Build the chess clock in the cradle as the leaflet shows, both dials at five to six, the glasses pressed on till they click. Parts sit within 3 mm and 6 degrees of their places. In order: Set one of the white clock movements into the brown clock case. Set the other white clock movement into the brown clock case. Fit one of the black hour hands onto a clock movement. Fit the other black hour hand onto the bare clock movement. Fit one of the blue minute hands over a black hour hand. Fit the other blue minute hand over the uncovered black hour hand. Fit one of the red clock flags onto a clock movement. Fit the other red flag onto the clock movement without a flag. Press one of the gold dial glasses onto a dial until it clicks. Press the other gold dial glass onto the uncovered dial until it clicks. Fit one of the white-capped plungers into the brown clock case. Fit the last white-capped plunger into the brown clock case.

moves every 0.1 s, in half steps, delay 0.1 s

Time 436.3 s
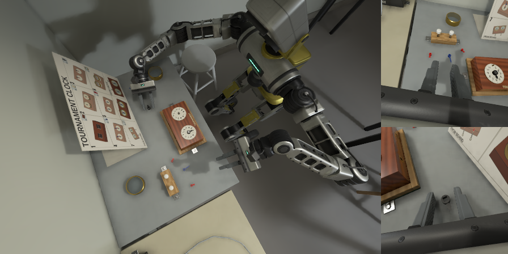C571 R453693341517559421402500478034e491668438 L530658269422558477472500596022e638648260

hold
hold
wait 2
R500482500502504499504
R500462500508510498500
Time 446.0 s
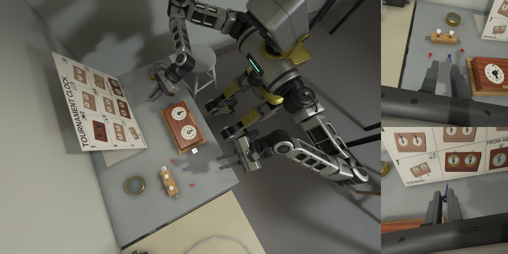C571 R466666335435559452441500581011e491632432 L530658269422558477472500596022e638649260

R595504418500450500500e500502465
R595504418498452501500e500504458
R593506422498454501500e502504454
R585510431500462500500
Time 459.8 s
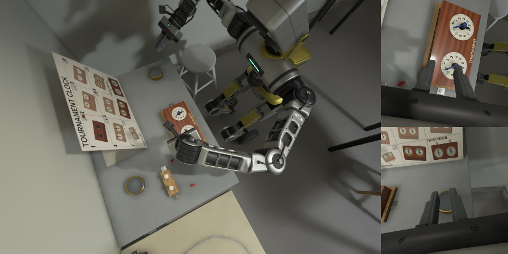C571 R464658401434557451440501580020e524647494 L496668295487588545584485553034e571643269

L513504403477452481500
L516506403477452481500
L516510403477452481500
L515516402477452481500
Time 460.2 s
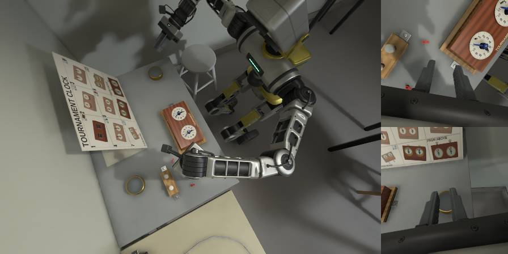C571 R464658402434557451440500580020e524647494 L499669274488596524556487582034e574639267

L516524401477452481500
L516534408478456483500
L514544423479462485500
L510546447484470489500
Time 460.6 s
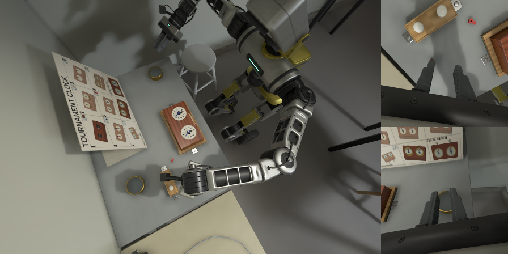C571 R464658401434557451440500580020e524647494 L503676254495600505525496597034e573639268

L505544471489478493500
L503532486494486494500
hold
L500502500
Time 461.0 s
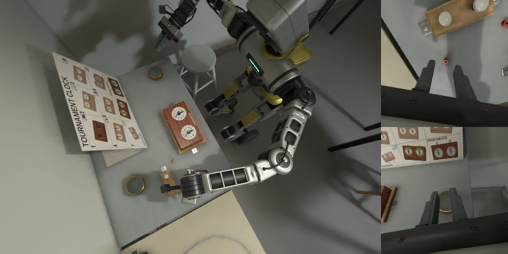C571 R464658402434557451440500580020e524647494 L504683250500600500513500599034e573641268

hold
hold
L500516504498498501500
L501532506e509508492
L502540503499498498500
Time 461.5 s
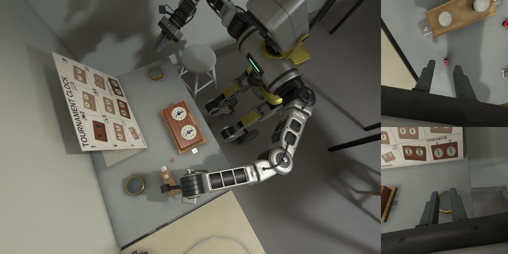C571 R464658402434557451440501580020e524647494 L504685250499600499513501599034e574642267

L500534504
L499528503500498500500
L500522500
L500516500
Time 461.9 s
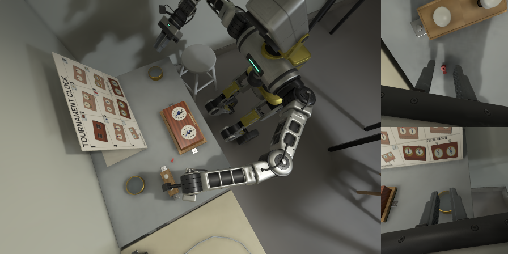C571 R464658402434557451440500580020e524647494 L504692251500600499511501599034e574645266

L500510500
L500506500
L500504500
hold
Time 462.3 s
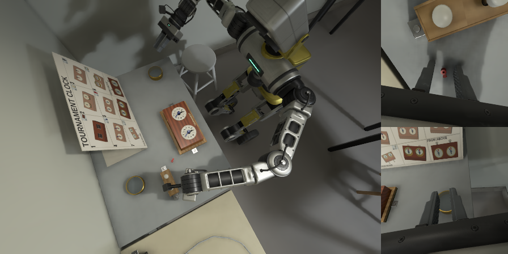C571 R464658401434557451440500580020e524647494 L504695251500600499511501599034e575645266

L500500500500500500466
hold
hold
hold
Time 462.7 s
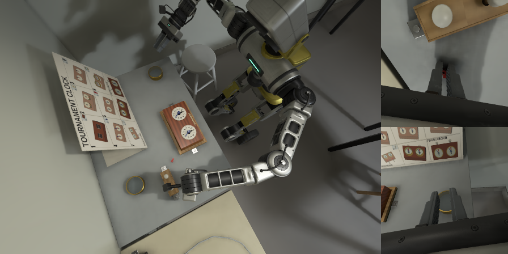C571 R464658402434557451440500580020e524647494 L504695251500600499511501599008e575645266

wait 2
L500480500
L499456503500498500500
L497430514500496500500
L496414531500496500500
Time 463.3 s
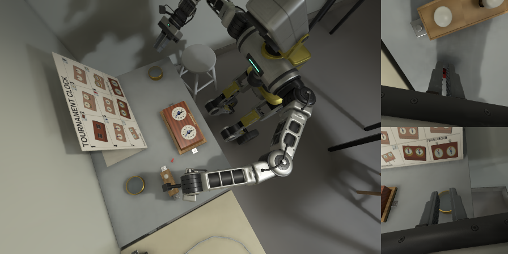C571 R464658401434557451440500580020e524647494 L504688251500600499510501599008e574642267

L490416560500494500500
L485430587500492500500
L482454605499492498500
L480476613500492500500
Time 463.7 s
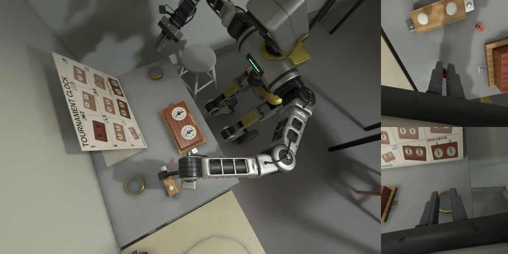C571 R464658402434557451440500580020e524647494 L502673263499600499506501600008e572636269

L479494619500492500500
L478502617500492500500
L480510609502494499500
L484518592502494499500
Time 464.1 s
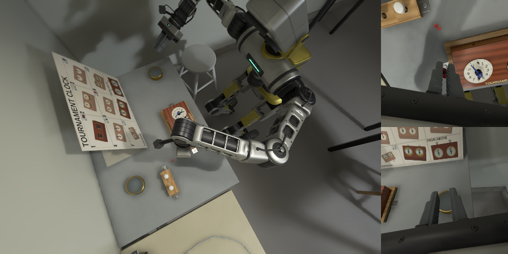C571 R464658402434557451440500580020e524647494 L497670292500600498500502600008e564634276

L490524565
L494526539501498502500
L497516518501498502500
L499506506
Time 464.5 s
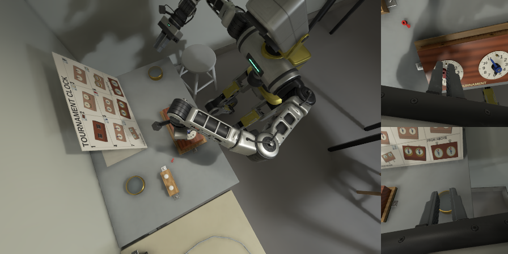C571 R464658401434557451440500580020e524647494 L495675304500600499497501600008e560636279

hold
hold
L501506497
L502512496
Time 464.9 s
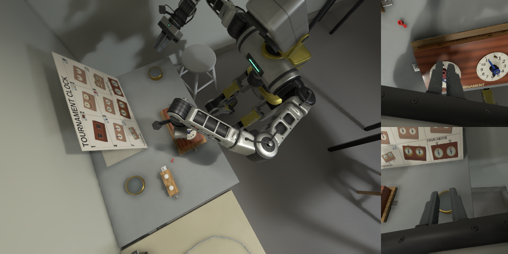C571 R464658402434557451440500580020e524647494 L495676304500600499497501600008e560636279

L502516499
L500514500
L500510500
L502508499
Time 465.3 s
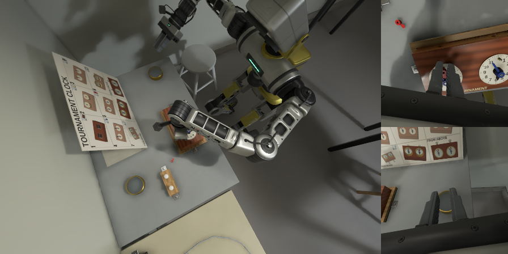C571 R464658402434557451440500580020e524647494 L495679304500600499497501600008e561637278

L502506499
L502506499
L500508500
L500510500
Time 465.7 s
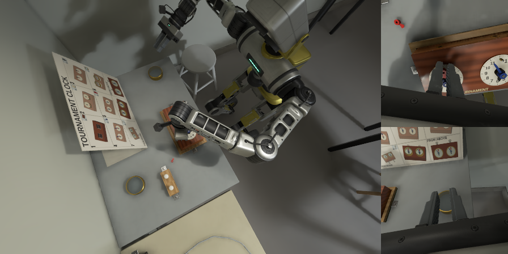C571 R464658402434557451440501580020e524647494 L495680304499600499497501600008e561638278

L499512498
L500506500
L500504500
hold
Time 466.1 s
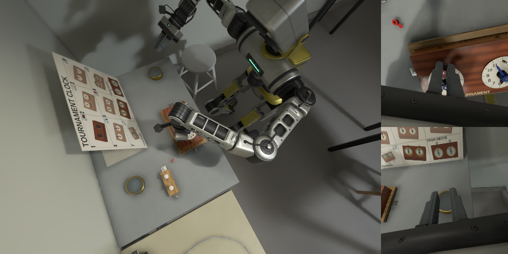C571 R464658402434557451440500580020e524647494 L495681304500600499497501600008e561639278

hold
L500502500500500500510
L500502500500500500509
hold
hold
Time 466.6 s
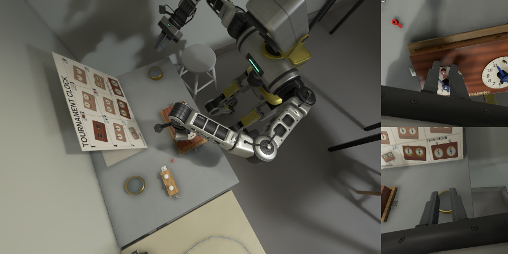C571 R464658402434557451440500580020e524647494 L495682304500600499497501600017e561639278

L498490501
L498476501
L496460490500494500500
L490452473500486500500
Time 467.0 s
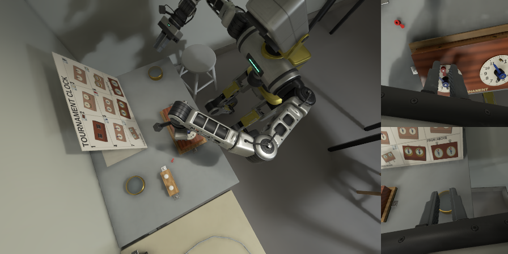C571 R464658402434557451440500580020e524647494 L495677303500600499495501600017e561637278

L480458449500474500517
L469474423500462500500
L462494408500454500500
L462512408500452500500
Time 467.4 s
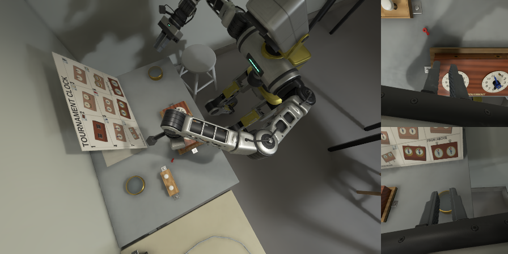C571 R464658401434557451440500580020e524647494 L489671288500600499469501595017e558633282

L468532421500456500500
L476548442500464500500
L485552465498472501500
L493546485498482501500
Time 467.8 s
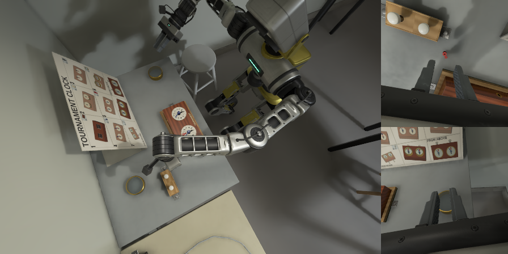C571 R464658401434557451440500580020e524647494 L483679275501600500444500583034e553637287

L499530494500490500500
L499514498500496500500
hold
hold
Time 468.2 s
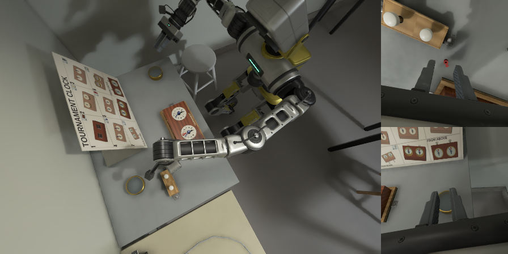C571 R464658402434557451440500580020e524647494 L483683274501600500440500580034e553639286

hold
L499514503500496500500
L499528506501494502500
L498536504501494502500
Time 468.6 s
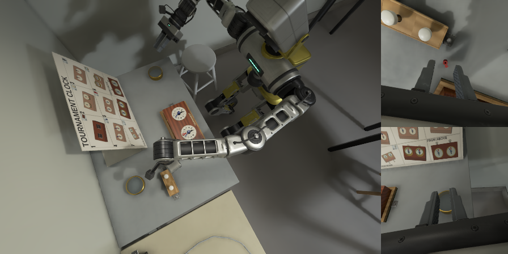C571 R464658402434557451440501580020e524647494 L483686275500600500438500579034e554641285

L499534503500494500500
L500528500
L500522500
L500516500
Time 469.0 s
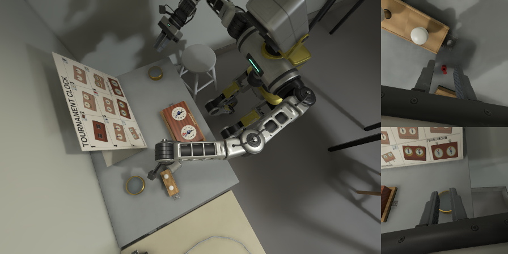C571 R464658402434557451440500580020e524647494 L483693275500600500436500577034e554644284

L500510500
L500506500
L500504500
hold
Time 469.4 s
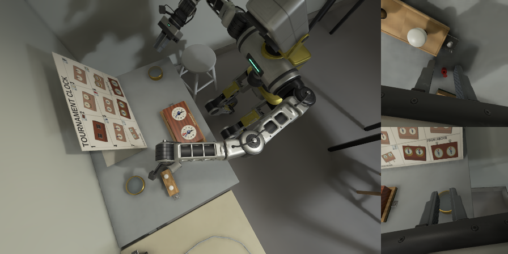C571 R464658402434557451440500580020e524647494 L483694275500600500436500577034e554645284

L498502501500500500466
hold
L500500500
hold
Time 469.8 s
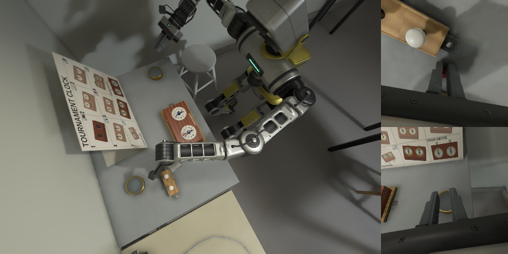C571 R464658402434557451440500580020e524647494 L483695275500600500436500577008e554645284

hold
hold
L500480500500502500500
L499458503500506500500
L501432513500514500500
